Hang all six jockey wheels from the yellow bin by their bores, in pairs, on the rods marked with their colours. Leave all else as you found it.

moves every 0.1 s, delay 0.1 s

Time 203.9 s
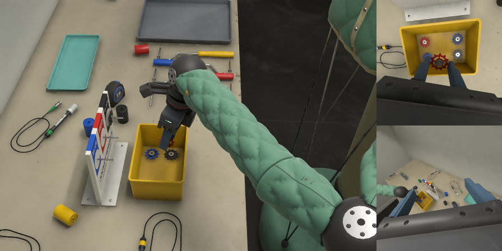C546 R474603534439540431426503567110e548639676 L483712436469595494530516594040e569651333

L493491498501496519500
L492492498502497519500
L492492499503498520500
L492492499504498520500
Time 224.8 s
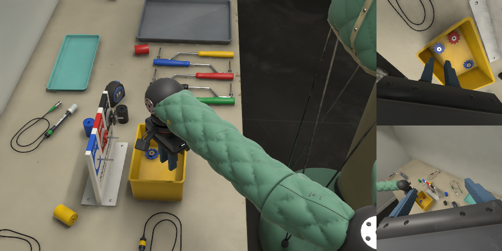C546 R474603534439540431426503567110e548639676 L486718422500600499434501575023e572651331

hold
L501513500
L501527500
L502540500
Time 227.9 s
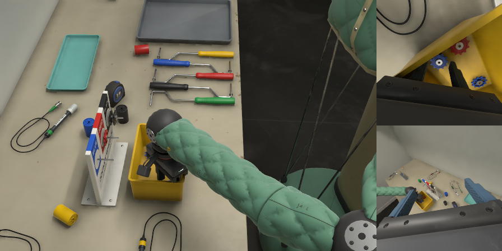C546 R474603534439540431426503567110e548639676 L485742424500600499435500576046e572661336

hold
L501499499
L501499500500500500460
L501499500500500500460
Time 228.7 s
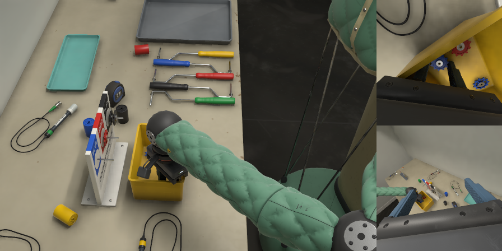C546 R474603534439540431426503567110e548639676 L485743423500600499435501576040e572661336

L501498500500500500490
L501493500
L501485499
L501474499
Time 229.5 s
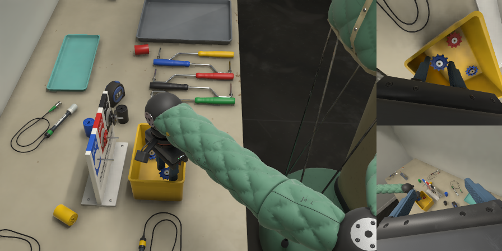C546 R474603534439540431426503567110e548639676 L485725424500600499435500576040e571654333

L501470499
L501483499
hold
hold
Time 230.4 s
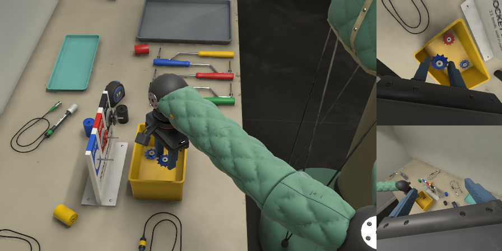C546 R474604534439540431426503567110e548639676 L483715423486599497438494578040e574650329

L490492496496505519500
L489493496496505519500
L488494495496505519500
L489495495495506519500
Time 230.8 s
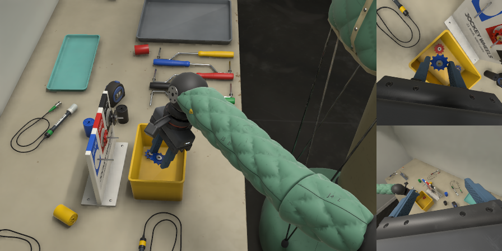C546 R474603534439540431426503567110e548639676 L479712422461592493447484583040e579650327

L488496494494506518500
L488496494494506518500
L487496495494506518500
L488497495494506519500
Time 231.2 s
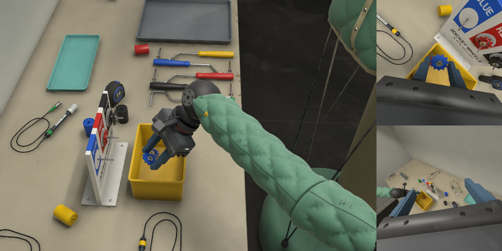C546 R474603534439540431426503567110e548639676 L473711420439578491459479589040e583652325

L488497495494506519500
L488497495494506518500
L488497496493506518500
L489497496493506518500
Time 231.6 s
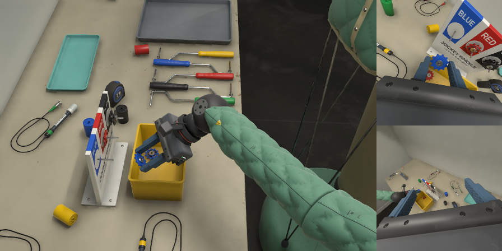C546 R474603534439540431426503567110e548639676 L467710418420559490473479594040e588656325

L490497497493506518500
L491497497493506518500e505511502
L491497498492506518500
L491497498492506517500
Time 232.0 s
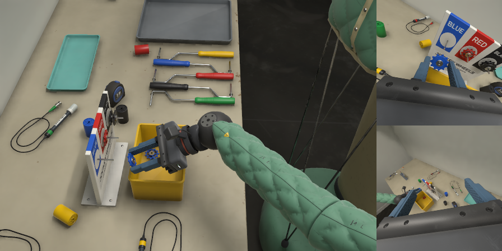C546 R474603534439540431426503567110e548639676 L463709417407537493486484598040e591660325

L493497499492507517500
L494497499492507517500
L496497500492507517500
L496496500493506516500
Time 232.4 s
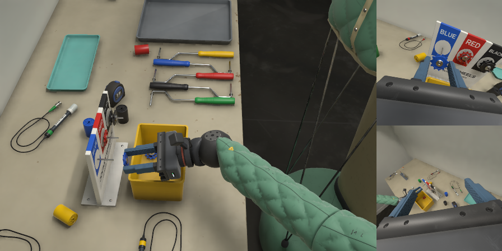C546 R474603534439540431426503567110e548639676 L459709417401513499498494600040e594666327

L494497500495504511500
L492498500497502506500
L495498500
L499498500500500501500
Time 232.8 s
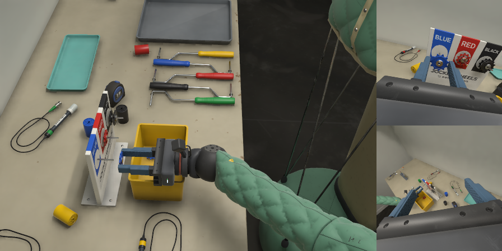C546 R474603534439540431426503567110e548639676 L456708417400500503503501600040e594668328

L501498500
hold
hold
L499499499
L496499500
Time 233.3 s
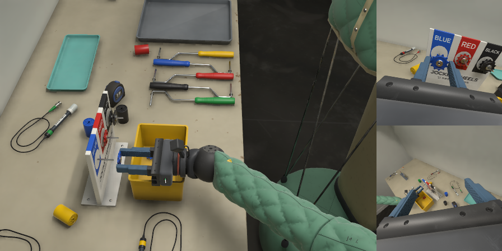C546 R474603534439540431426503567110e548639676 L456708417400500503503501600040e594669328

L494499500
L494499500
L494499499
L492499499
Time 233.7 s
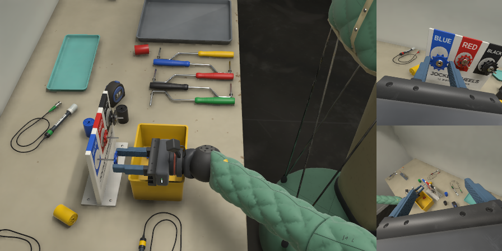C546 R474604534439540431426503567110e548639676 L453708417400500503503500600040e592669329

L488498500e487500506
L486498501
L484498500
L486498500
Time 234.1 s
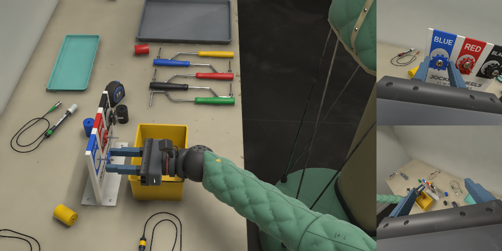C546 R474603534439540431426503567110e548639676 L448708417400500503503501600040e588669331

L492498500
hold
hold
hold
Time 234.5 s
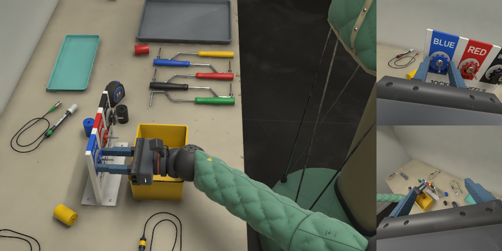C546 R474603534439540431426503567110e548639676 L445708418400500503503501600040e586669332

L501499500500500500510
L501499500500500500509
hold
hold
L502498499
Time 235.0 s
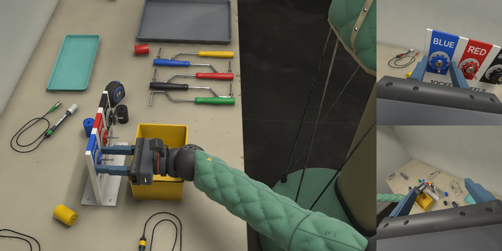C546 R474603534439540431426503567110e548639676 L445708418400500503503501600049e586670332

L508498499
L514499498
L521499498
L525499498501500499500
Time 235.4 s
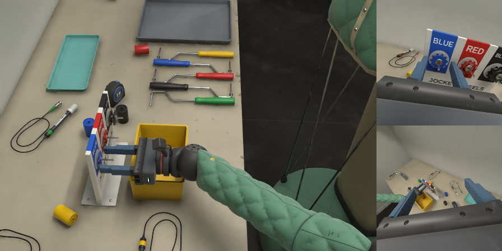C546 R474604534439540431426503567110e548639676 L448708418400500503503501600049e589669330

L522498499504503495500
L515497501507506491500e507484489
L511496501509508488500e504477487
L510496502510508486489
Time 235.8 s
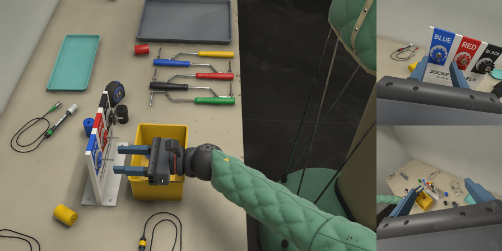C546 R474603534439540431426503567110e548639676 L456708418401508509508493599049e594663326

L510496500511505485500
L511495501512501485476
L511496501512498485500
L510496502513497485500
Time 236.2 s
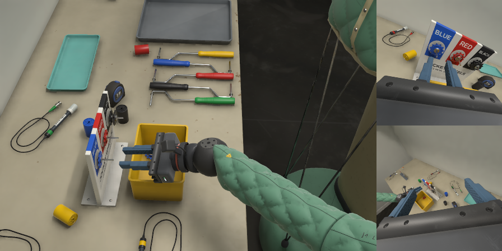C546 R474603534439540431426503567110e548639676 L460707418405526516510475596025e595655321

L509498501512495485500
L508499500511493485500
L507499500511492485500
L507499500511491486497
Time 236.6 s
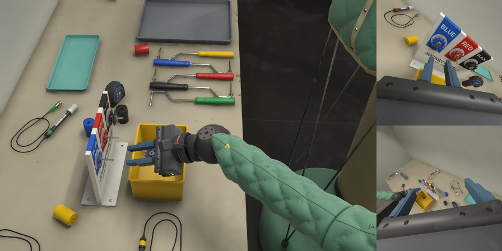C546 R474603534439540431426503567110e548639676 L463706419411543515495458591025e593649320

L507499500511490486497
L507500500511489486500
L507500500510489487500
L507500501509488487500
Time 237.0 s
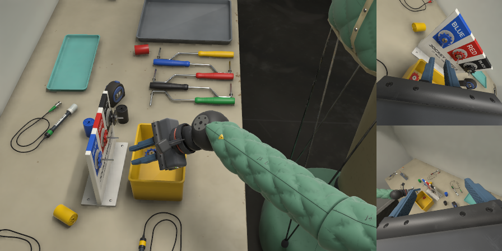C546 R474603534439540431426503567110e548639676 L465707419419558511473447581022e590646320

L506501501509488487500e485495505
L506500501509487487500
L506500500509487487500
L506501500509487487500
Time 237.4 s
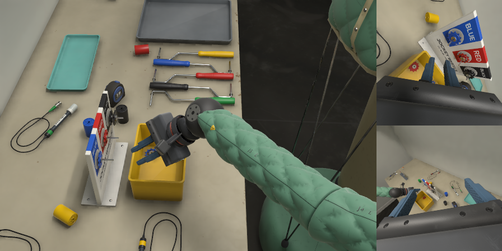C546 R474603534439540431426503567110e548639676 L467707420429570506450444566022e586645322

L505501500508487488500
L505501500508487488500
L505501501508486488500
L505501500508485488500
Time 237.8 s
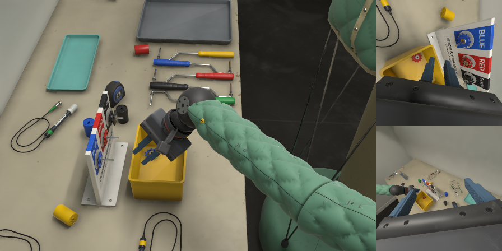C546 R474603534439540431426503567110e548639676 L469708420442581503430448548022e582645324

L505501501508485488500
L505500501507486489500
L505501501507485489500
L504502500507485489500
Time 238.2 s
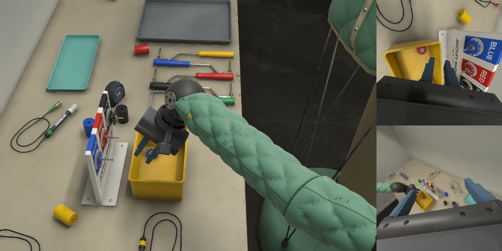C546 R474603534439540431426503567110e548639676 L471709421456590501414457526022e578646326

L504501500506484490500e486503509
L504502501506484490500e487502508
L504502502506484490500
L503502501506484489500
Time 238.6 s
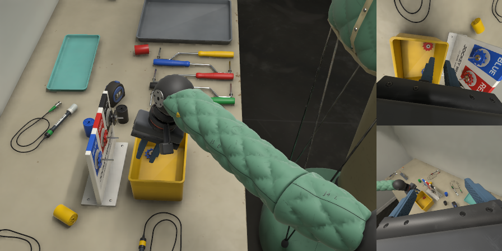C546 R474603534439540431426503567110e548639676 L472710421469595502405469502022e574647328

L503501500505483490500
L502501500504483492500
L502502500504482492500
L502503501504482492500
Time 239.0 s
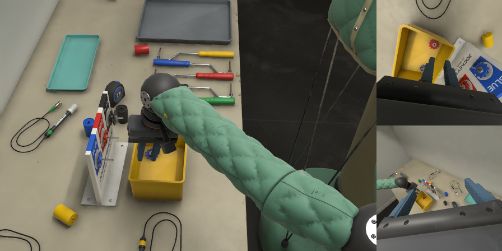C546 R474604534439540431426503567110e548639676 L473712422481598502404482476022e571649331

L501503501504482492500
L500504501503482493500
L500503500502481494500
L500502499500481496500
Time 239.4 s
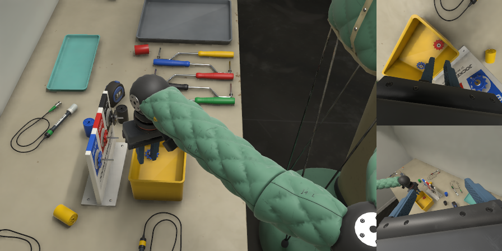C546 R474603534439540431426503567110e548639676 L472713422491600504413494451022e569652334

L500502499499481496500e489504509
L499502500499480496500
L499502500499480496500
L499503499499481497500
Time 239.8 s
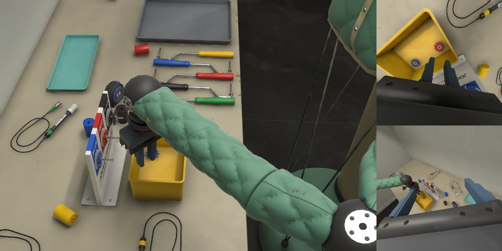C546 R474603534439540431426503567110e548639676 L472715422497600501430499429022e566654336

L500506499499487498500
L501507499499493499500
L501505500
L501501499500499500500
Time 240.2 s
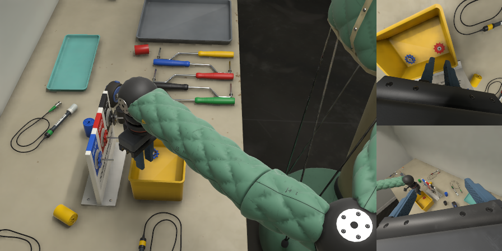C546 R474604534439540431426503567110e548639676 L471718422500600499442499418022e565656337

hold
hold
L501512500
L500527499
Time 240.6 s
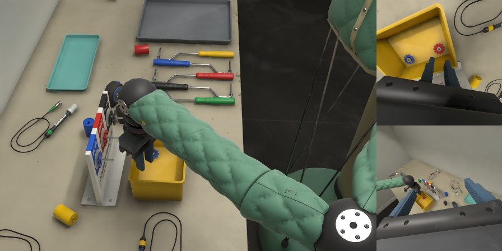C546 R474603534439540431426503567110e548639676 L471718422499600500443499418022e565656338

L501540499e498516509
L501543498e498516510
L501536499
L501527500
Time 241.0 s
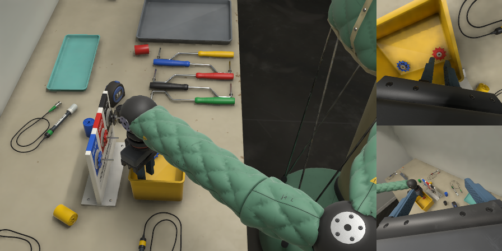C546 R474603534439540431426503567110e548639676 L471734422500600500443500418022e566662340

L501517500
L501511500
L501505499
L501501499
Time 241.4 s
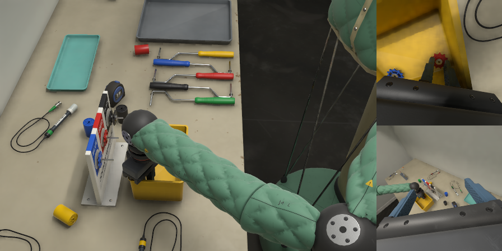C546 R474603534439540431426503567110e548639676 L471742422500600500443500418022e566665341

L501499499500500500492
hold
hold
hold
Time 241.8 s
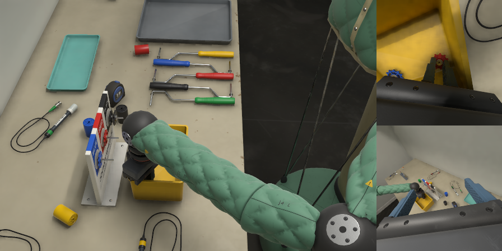C546 R474604534439540431426503567110e548639676 L471742422500600500443500418016e566665341

L501499500500500500496
L502499502
L503498505
L503498506
L503498505
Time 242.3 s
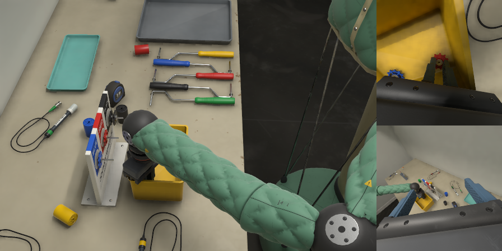C546 R474604534439540431426503567110e548639676 L471742423500600500443500418016e566665342

L503498503
L502498502500500500531
hold
hold
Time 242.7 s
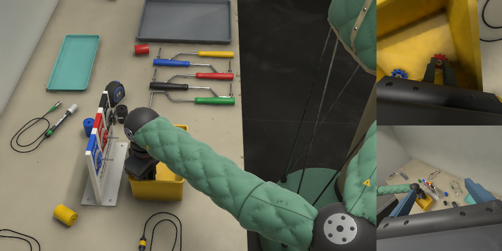C546 R474603534439540431426503567110e548639676 L472741425500600499443500418017e565666342

hold
hold
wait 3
L501501499
L502503499
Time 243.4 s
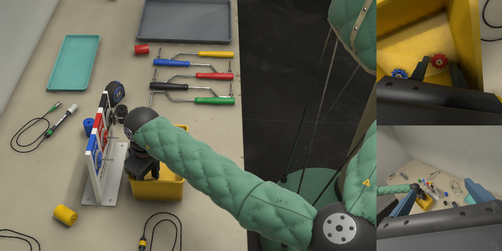C546 R474603534439540431426503567110e548639676 L472741425500600499443500418047e565666342

L502503499
L501501499
hold
hold
